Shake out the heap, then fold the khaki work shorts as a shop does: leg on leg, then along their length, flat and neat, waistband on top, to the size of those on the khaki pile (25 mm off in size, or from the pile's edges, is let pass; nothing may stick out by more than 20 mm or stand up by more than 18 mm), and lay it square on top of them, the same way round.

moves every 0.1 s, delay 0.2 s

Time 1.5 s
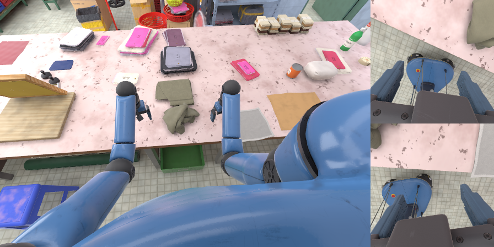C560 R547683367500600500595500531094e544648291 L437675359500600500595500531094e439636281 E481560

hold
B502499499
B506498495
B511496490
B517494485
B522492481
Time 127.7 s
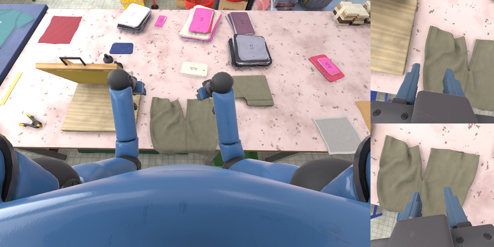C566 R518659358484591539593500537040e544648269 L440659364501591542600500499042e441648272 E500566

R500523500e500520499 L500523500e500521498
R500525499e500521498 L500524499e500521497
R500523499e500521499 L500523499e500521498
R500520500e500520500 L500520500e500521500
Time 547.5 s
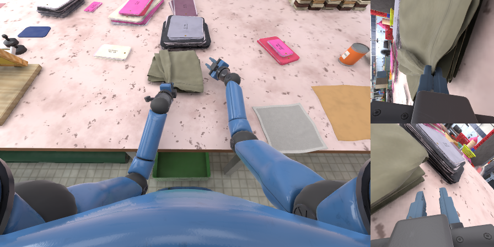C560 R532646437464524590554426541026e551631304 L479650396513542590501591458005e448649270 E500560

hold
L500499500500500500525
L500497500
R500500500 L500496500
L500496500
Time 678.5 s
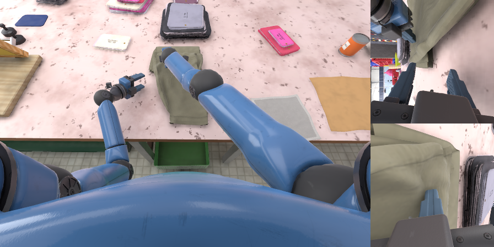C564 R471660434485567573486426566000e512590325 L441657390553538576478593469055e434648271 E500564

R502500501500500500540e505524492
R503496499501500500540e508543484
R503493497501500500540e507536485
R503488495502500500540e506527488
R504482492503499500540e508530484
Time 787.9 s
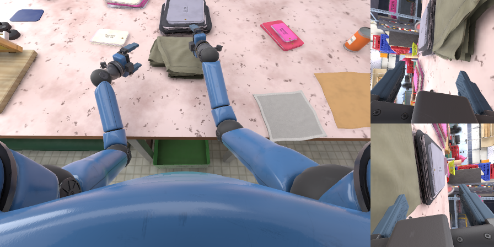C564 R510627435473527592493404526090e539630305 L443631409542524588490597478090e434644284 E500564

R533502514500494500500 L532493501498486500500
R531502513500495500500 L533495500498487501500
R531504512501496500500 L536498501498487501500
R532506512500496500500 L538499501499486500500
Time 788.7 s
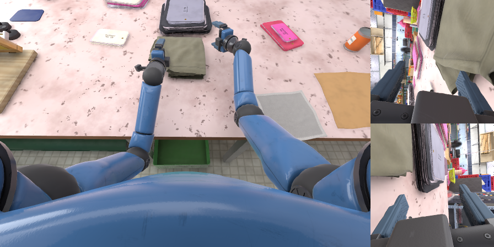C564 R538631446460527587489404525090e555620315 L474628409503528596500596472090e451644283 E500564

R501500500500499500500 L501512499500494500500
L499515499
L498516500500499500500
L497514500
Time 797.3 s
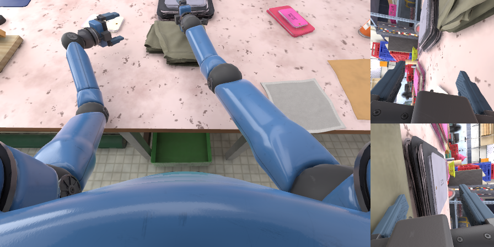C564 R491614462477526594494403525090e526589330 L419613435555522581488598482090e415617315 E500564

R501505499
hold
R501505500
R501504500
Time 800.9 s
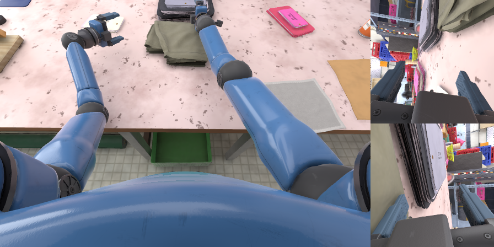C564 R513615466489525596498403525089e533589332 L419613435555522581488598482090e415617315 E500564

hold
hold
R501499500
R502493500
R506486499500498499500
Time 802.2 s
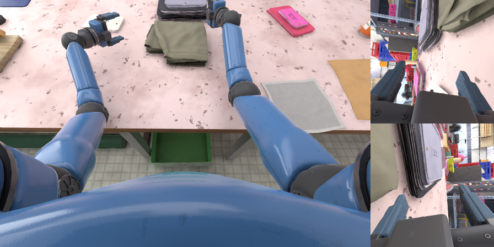C564 R530608458470527592492404525090e548607325 L419613435555522581488598482090e415617314 E500564

R527505483501491501500
R527506482501491501500
R526506482502491501500
R522506483502493500500
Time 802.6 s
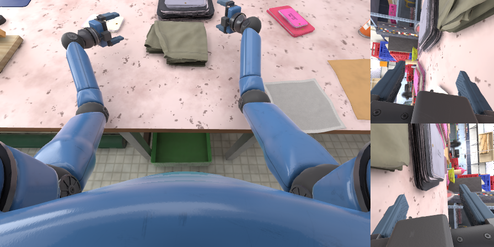C564 R542611450457525587489403523090e558612321 L419613435555522581488598482090e415617314 E500564

R519506484501494500500
R514505488500495501500
R510503492501496501500
hold
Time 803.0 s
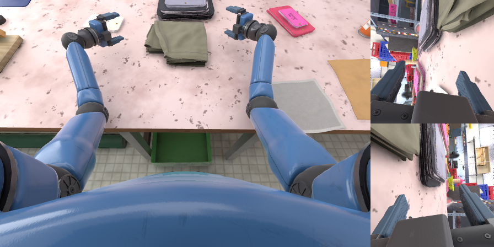C564 R550613443449523583488403520090e564615318 L419613435555522581488598482090e415617315 E500564

R501500498
hold
R500500500
hold
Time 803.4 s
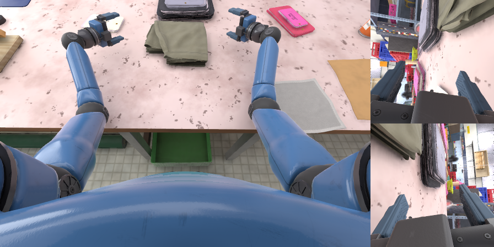C564 R551614442447522582488403519090e565616317 L419613435555522581488598482090e415617315 E500564

hold
R500497500 L500497500
R500491500e500492500 L500492500e500492500
R500486499e500485500 L500486500e500485500
R500481499e500481500 L500481499e500481500
R501478499e500480500 L500477499e500480500
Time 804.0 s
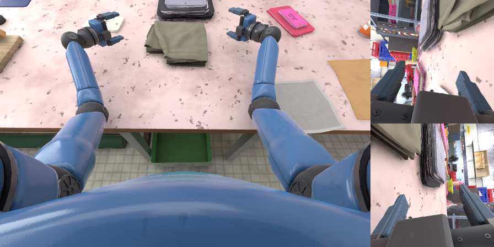C565 R551613442448522582488403519090e565615317 L419613435555522581488598482090e415616314 E500564

R500473500e500478501 L500473499e500478501
R500475500e500478501 L500474500e500478501
R500478500e500479500 L500478500e500479500
R500480499e500480500 L500480500e500480500
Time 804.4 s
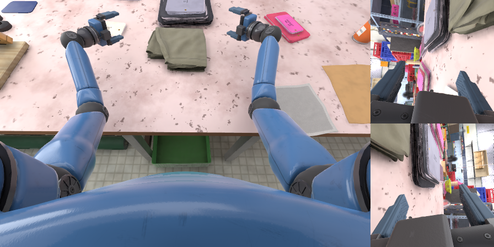C564 R552612442448522582488403519090e565614318 L419612435555522581488598482090e415615315 E500564

R500479500e500480500 L500480500e500480500
R500481500e500480500 L500481499e500481500
R500480500e500480500 L500480499e500480500
R500479499e500480500 L500479500e500479500
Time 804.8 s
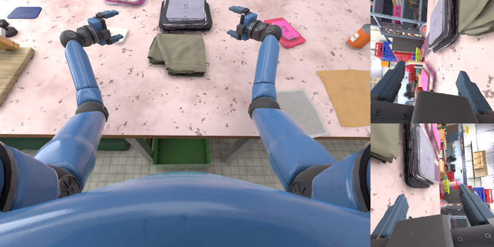C564 R552612442448522582488403519090e565614318 L419612435555522581488598482090e415615315 E500564

R500478499e500480500 L500478500e500479500
R500481500e500480500 L501480500e500480500
R500482500e500480500 L501481499e500481500
R500479500e500480500 L500480499e500480500
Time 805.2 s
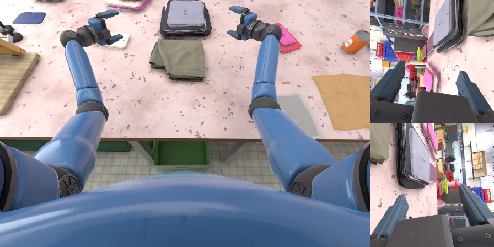C564 R552612442448522582488403519090e565614318 L419611435555522581488598482090e415615315 E500564

R500479499e500480500 L499480500e500479500
R500479499e500480500 L500479500e500479500
R500480500e500480500 L500479500e500480500
R500480500e500480500 L500480500e500480500
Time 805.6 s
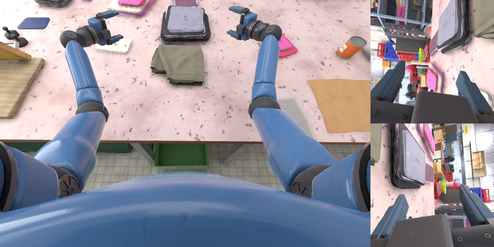C564 R552612442448522582488403519090e565614317 L419612435555522581488598482090e415615315 E500564

R500482500e500480500 L500482500e500480500
R500485500e500481499 L500485499e500481499
R500491499e500487499 L500491499e500488499
R500496499
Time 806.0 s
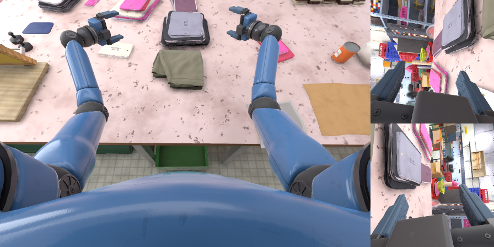C564 R551612442448522582488403519090e565616317 L419612435555522581488598482090e415616315 E500564

hold
hold
hold
hold
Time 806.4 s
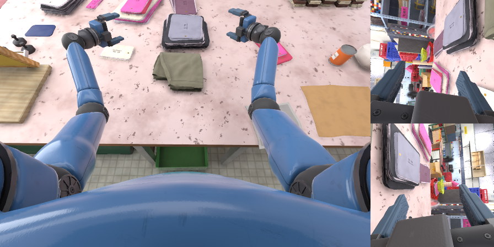C564 R551614442448522582488403519090e565616317 L419614435555522581488598482090e415617314 E500564

R502498494499501500500 L500498494
R504498487499501499500 L500497489499499501500
R505498480498502499500 L500497483498498501500
R507497474498502499500 L500497477498497501500
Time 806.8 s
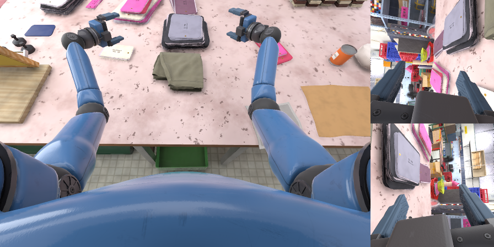C564 R552613440448523582488403520090e565618315 L419613433554522581488597481090e416619313 E500564

R509496468497502499500 L499497472497497501500
R510496465497503498500 L499496469497497502500
R510496464497503498500 L499496468497497502500
R510497464497503498500 L500497468496496502500
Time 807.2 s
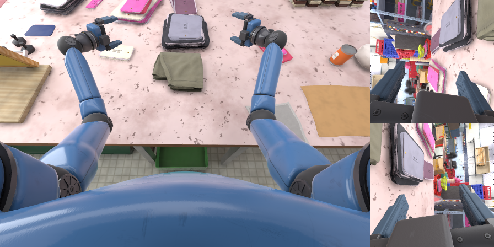C564 R555612428452527583487404524090e565628306 L419612423550527582487596477090e418627305 E500564

R510497464496503498500 L500497468496496502500
R510497463496503499500 L500497468497497501500
R510496463497503499500 L499496469497497501500
R510496464497503498500 L499496469497497502500
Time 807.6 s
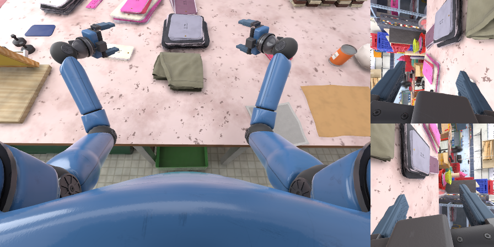C564 R560611412457533584485406530090e565635297 L418611408544533584485594471090e420635296 E500564

R510496464496503498500 L499497468497497502500
R509497464496503498500 L500497469496497502500
R509497467497503498500 L500497472497497501500
R508497472497502499500 L500497476497497501500
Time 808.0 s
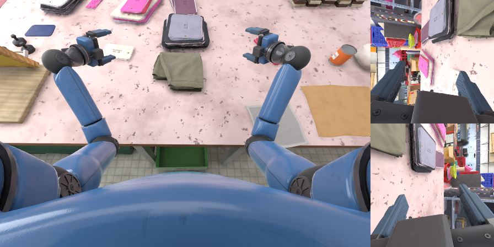C564 R564610397462538584485407535090e565639290 L418610396539537584484593466090e421638291 E500564

R506498480498501499500 L500498482
R504499487499501499500 L500499488499499501500
R502500493 L500500494
hold
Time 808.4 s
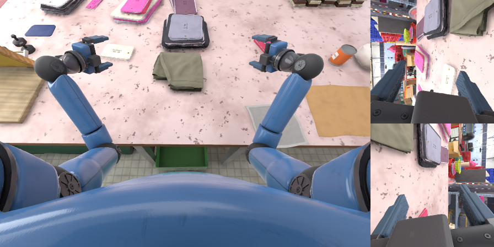C564 R567609384466542584484409539090e565642284 L417609385535541584484591462090e422641285 E500564

hold
hold
hold
hold
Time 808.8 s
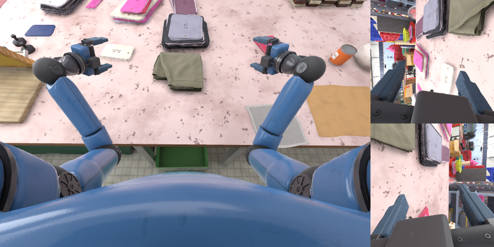C564 R567609383467542584484409539090e565642284 L418609384534542584484591461090e423641285 E500564

hold
hold
hold
hold
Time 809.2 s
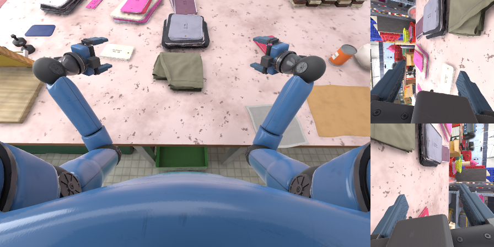C564 R567609383467542584484409539090e565642284 L418609384534542584484591461090e423641285 E500564

hold
hold
hold
hold
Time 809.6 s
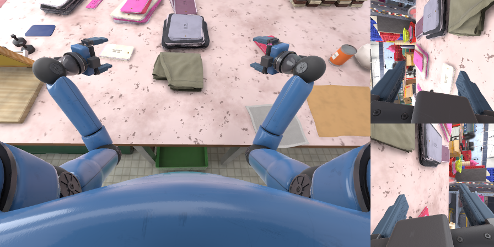C564 R567609383467542584484409539090e565642284 L418609384534542584484591461090e423641285 E500564

done
